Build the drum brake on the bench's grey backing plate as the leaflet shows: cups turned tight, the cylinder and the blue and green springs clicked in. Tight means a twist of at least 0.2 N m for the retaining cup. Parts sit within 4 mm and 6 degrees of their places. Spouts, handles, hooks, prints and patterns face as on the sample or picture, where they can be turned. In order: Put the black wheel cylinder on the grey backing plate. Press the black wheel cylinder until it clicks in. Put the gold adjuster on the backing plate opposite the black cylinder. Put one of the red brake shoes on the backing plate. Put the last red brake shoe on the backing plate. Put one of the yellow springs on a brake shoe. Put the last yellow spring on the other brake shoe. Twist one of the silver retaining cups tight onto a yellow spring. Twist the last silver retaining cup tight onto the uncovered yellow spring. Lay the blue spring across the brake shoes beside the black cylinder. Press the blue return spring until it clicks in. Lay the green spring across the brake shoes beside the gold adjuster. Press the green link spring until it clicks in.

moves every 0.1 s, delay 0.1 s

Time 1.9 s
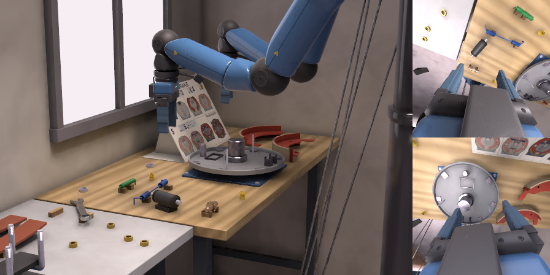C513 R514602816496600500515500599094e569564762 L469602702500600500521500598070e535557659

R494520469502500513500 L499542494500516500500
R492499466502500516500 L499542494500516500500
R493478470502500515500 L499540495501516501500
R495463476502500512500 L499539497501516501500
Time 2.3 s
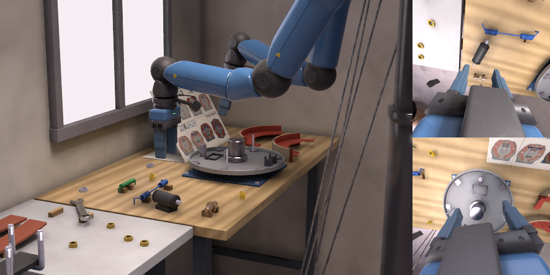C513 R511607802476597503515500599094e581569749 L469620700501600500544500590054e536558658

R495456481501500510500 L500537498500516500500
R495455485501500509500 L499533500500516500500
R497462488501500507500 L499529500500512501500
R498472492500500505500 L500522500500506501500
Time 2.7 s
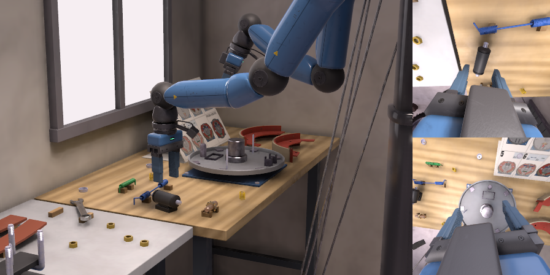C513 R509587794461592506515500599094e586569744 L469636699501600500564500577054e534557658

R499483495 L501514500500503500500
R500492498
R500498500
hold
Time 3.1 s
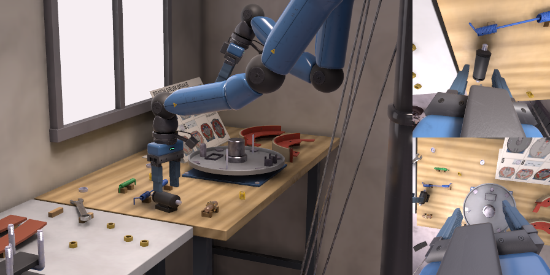C513 R508581792459591506515500599094e585569744 L469642699500600500568500574054e532556660

hold
L500506500
L500516500
L500520500
L499519500
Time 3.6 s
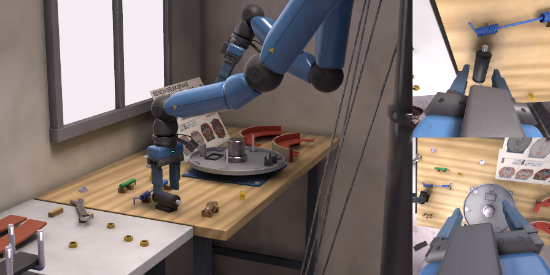C513 R508581792459591506515500599094e585569745 L469645699500600500567500574054e531554661

L499513500
L500505500
hold
hold
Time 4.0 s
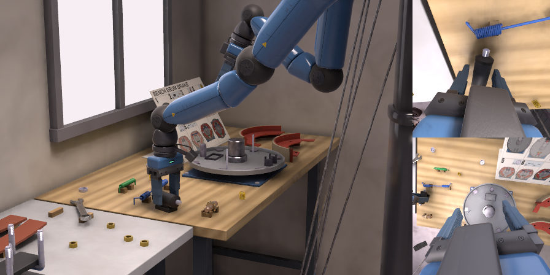C513 R508581792459591506515500599094e585569745 L468651699500600500567500574054e527551663

hold
L500500500500500500460
L500500500500500500460
L500499500500500500460
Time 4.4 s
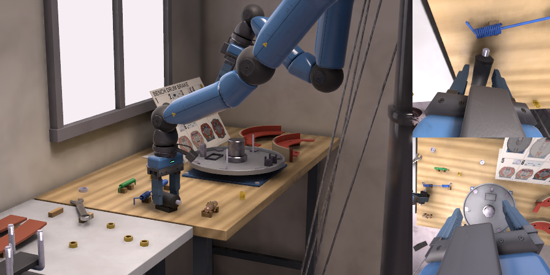C513 R508581792459591506515500599094e585569745 L468651699500600500567500574054e527551663

L500499500500500500460
L500500500500500500466
hold
hold
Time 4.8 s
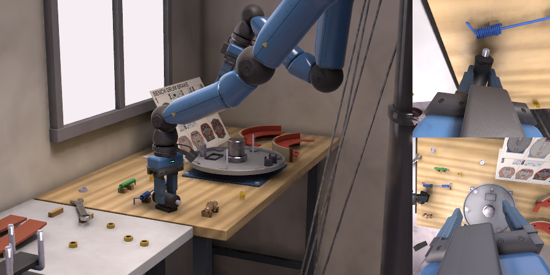C513 R508581792459591506515500599094e585569745 L468651699500600500567500574034e527551663

L500493500
L500482500
L499467501501502501500
L501456500500505501500
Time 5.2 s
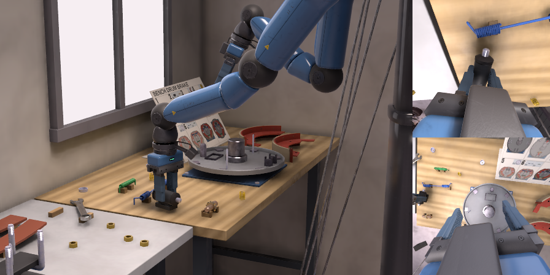C513 R508582792459591506515500599094e585569745 L468648699501600500567500574034e529553661

L501450497500508500500
L500449493500512500500
L500457485500514500500
L500468476500515500500
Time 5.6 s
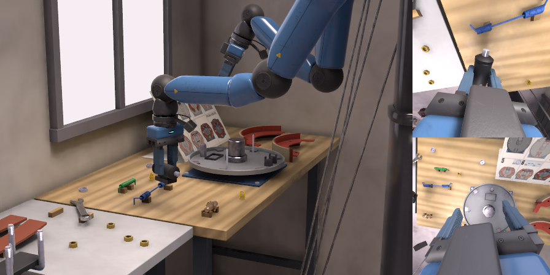C513 R508581792459591506515500599094e585569745 L468630698500600500574500567034e537559656

L499480473500514500500
L499491475500510500500
L500497483499505500500
L500498493499502500500
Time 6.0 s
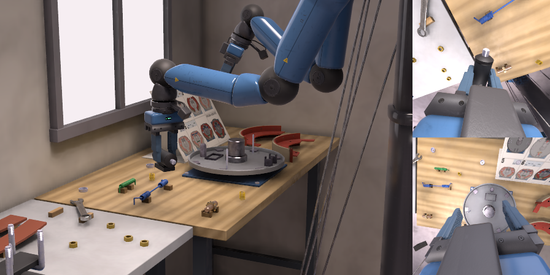C513 R508581792459591506515500599094e585569745 L468618688500600501587500550034e540561651

hold
hold
hold
B500498499
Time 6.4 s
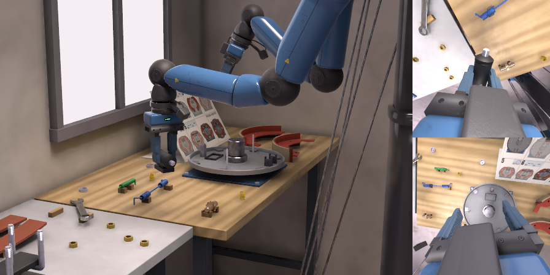C513 R508581792459591506515500599094e585569745 L468618685500600500588500547034e540562650

B500494498
B499488495
B499481493
B499474491
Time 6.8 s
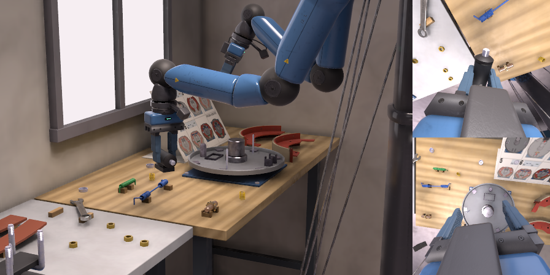C513 R509581794459591507516500599094e586569747 L468618687500600500588500547034e541562653

B499469488
B498464486
B497460485
B497456484
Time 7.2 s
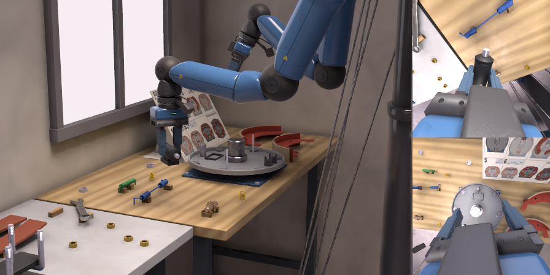C513 R516581812459591508519500598094e591569761 L472618706500600500590500543034e542562669

B497452482
B497449480
B497447479
B497446479
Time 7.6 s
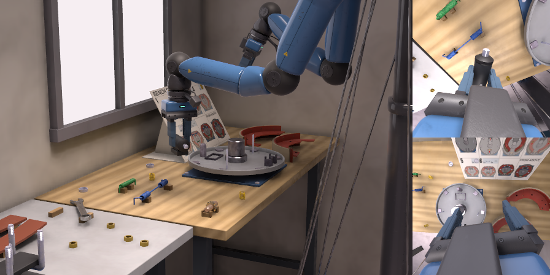C513 R528581837460591510525500597094e600569782 L478618734500600500592500538034e546562693

B497444479
B497444479
B497445479
B496446480
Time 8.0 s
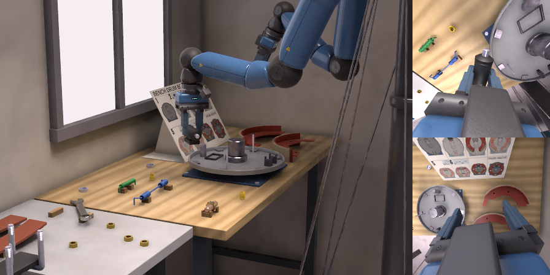C513 R544581866460591513531500595094e612569807 L487618767500600500595500532034e552562721

B496448480
B497450481
B498454482
B498457484
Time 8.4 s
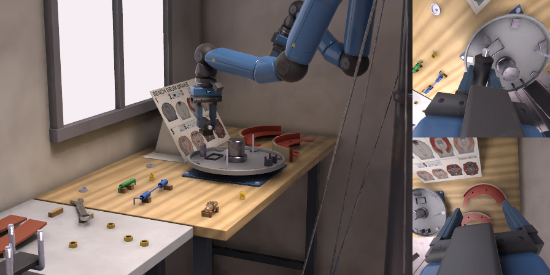C513 R561581892461591515537500593094e625569829 L498618797500600500597500526034e560562747

B498462485
B498467487
B499472489
B499477492
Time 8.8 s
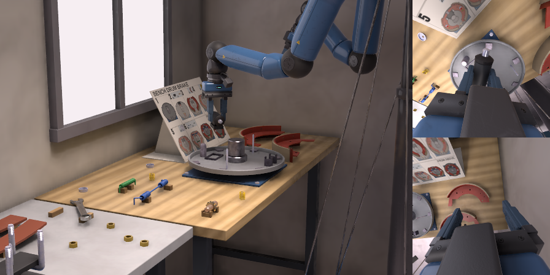C513 R574582912462591517541501591094e635569844 L507618819500600499598500522034e567562766

B499484494
B499490496
hold
hold
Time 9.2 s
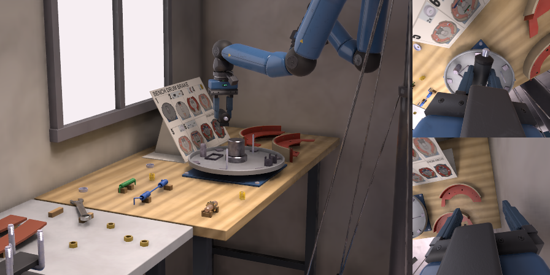C513 R581582920462591518543501590094e640569851 L511618829500600499598500520034e570562774

hold
hold
hold
hold
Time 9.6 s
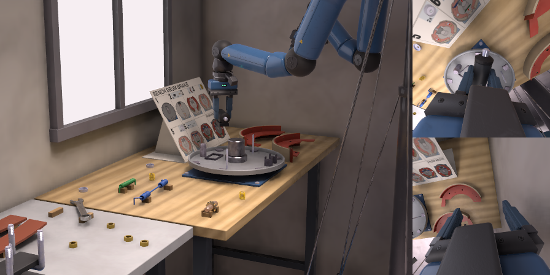C513 R580581919462591518543500590094e640569851 L511618828500600500598500520034e570562774

L499498492500504500500
L495498481500509500500
L491500471500513500500
L489501466500516500500
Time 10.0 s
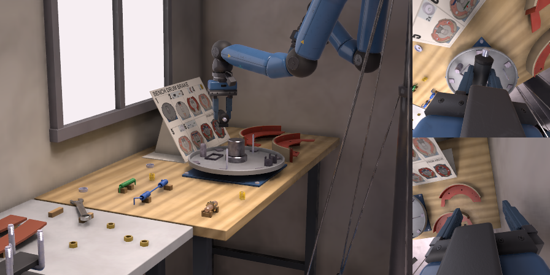C513 R581582920462591518543500590094e640569851 L510618824500600500599500513034e571562772

L490505466500517500500
L491508471500517500500
L494512478500517500500
L495515483500517501500
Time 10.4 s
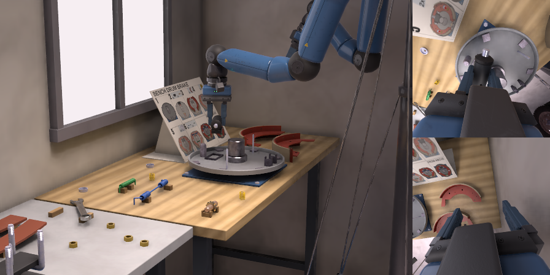C513 R580581919462591518543500590094e640569851 L505621810500600500599500487034e572564766

L497519487499517501500
L498521491499516500500
L499519496500511500500
L500515499500506500500
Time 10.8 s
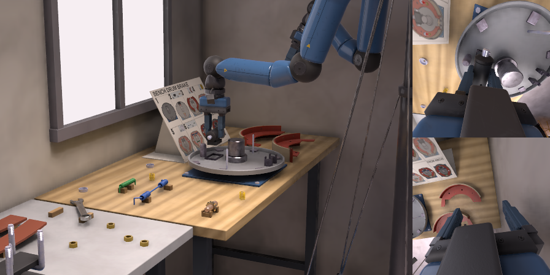C513 R581581919462591518543500590094e640569851 L503630804500600499593500462034e572565764

L501508500
L501501500
hold
hold
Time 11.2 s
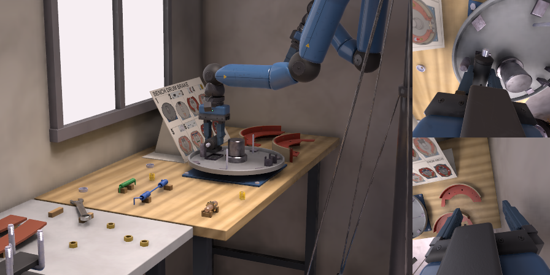C513 R580581919462591518543500590094e640569851 L503635804500600499590500457034e572565764

hold
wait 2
L500497499
hold
hold
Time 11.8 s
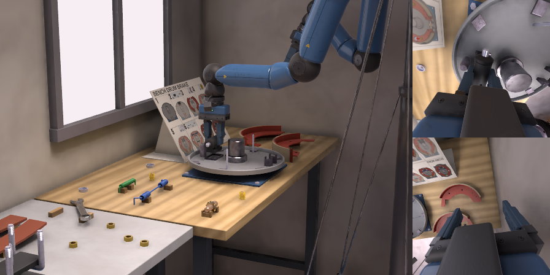C513 R580581919462591518543500590094e640569851 L503635803500600499590500457034e572565764

hold
L501505501
L501511501501501501500
L501512501
L501509500
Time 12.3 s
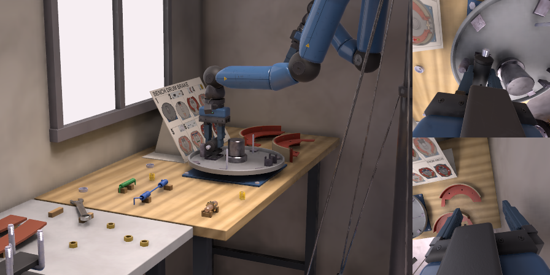C513 R580581919462591518543500590094e640569851 L503638804500600500590500457034e572565764

L500504500
hold
hold
L501500500500500500510
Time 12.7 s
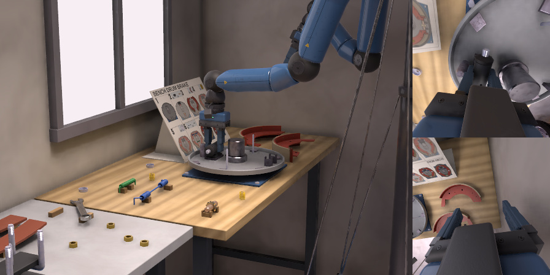C513 R580581919462591518543500590094e640569851 L503641804499600500590501457034e571564764

L501500500500500500504
hold
hold
hold
hold
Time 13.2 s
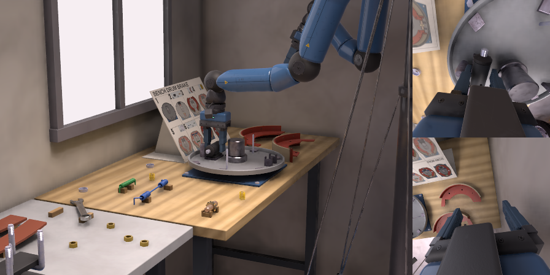C513 R581581919462591518543500590094e640569851 L504641803499600500590500457040e571564764

L499499500
L500492500
L500484500
L501482500
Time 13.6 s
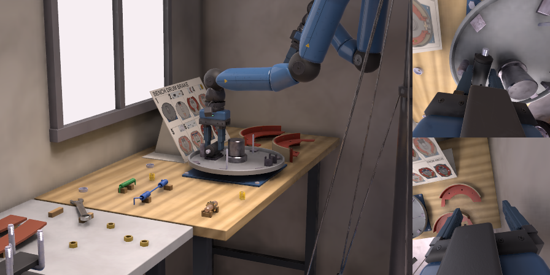C513 R580581919462591518543500590094e640569851 L503639804499600500590501457038e572564764

L500483500
L491489504501500501500
L483497508502499503500
L488503506
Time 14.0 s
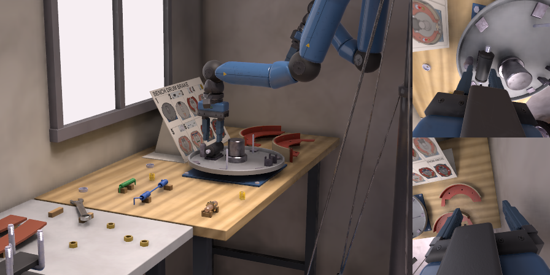C513 R581581919462591518543500590094e640569851 L502633804498600501590502457038e571564764

L495507502
L497513500
L497517500
L497518499
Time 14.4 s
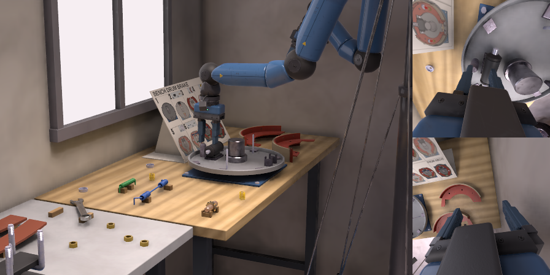C513 R581581919462591518543500590094e640569851 L498635806497600501590503457039e568563766

L496520499
hold
L497518499
L499510499
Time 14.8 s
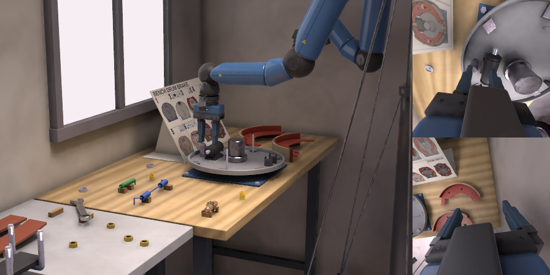C513 R582581919462591518543500590094e640569851 L498635806499600501590502457039e566562767

L501503499
L501501499
hold
hold
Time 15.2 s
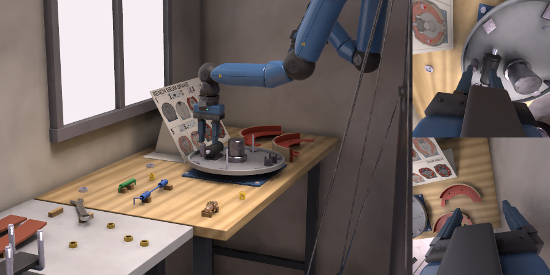C513 R580581919462591518543500590094e640569851 L498635806498600501590502457039e568563766

hold
L501489498499500499500
L501478493498500497500
L500473480499500498500
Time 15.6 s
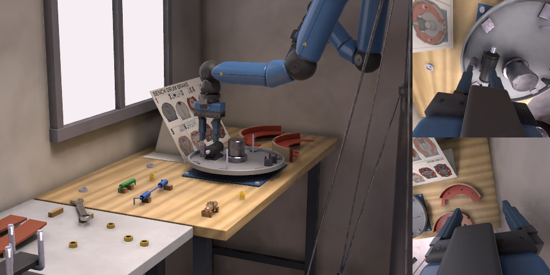C513 R581581919462591518543500590094e640569851 L499631805498600500590502457038e569563765

L501476465
L502485455
L501494450
L501499448500499500500
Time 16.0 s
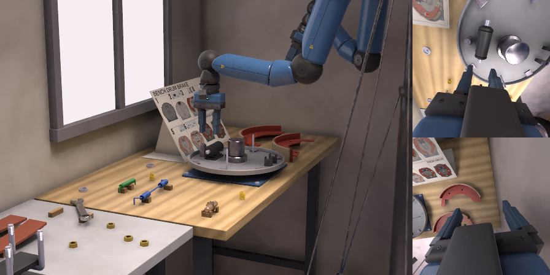C513 R581581919462591518543500590094e640569851 L499623789500600500590501457038e573565760

L501500449
L501500449
L500500449
L500500449499499500500
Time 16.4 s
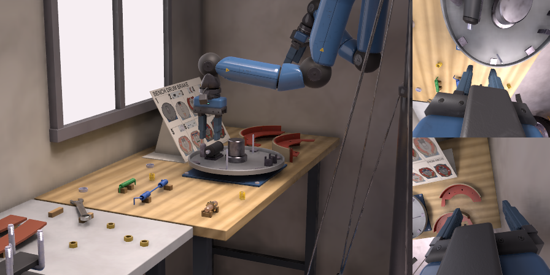C513 R580581919462591518543500590094e640569851 L499623766500600501591501458038e578567753

L501500449
L501500449
L500500449
L500500450499499500500
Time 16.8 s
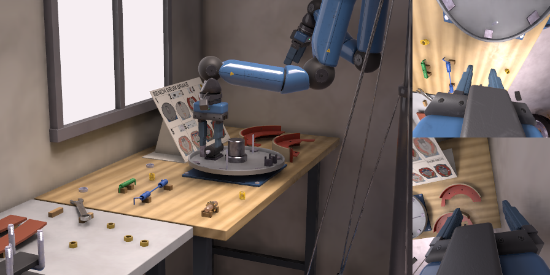C513 R581581919462591518543500590094e640569851 L500623743500600500591500459038e580568749

L500500449
L500500449
L500500449500499500500
L501503450
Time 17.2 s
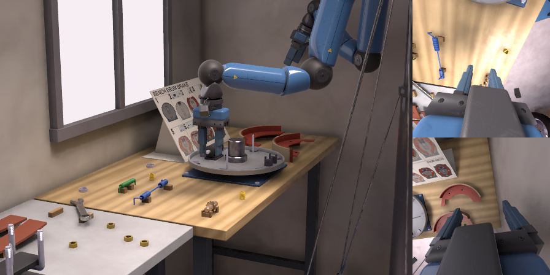C513 R581581919462591518543500590094e640569851 L500623720500600500592500460038e577567744

L501507450
L501514452
L500521457499499500500
L500532467
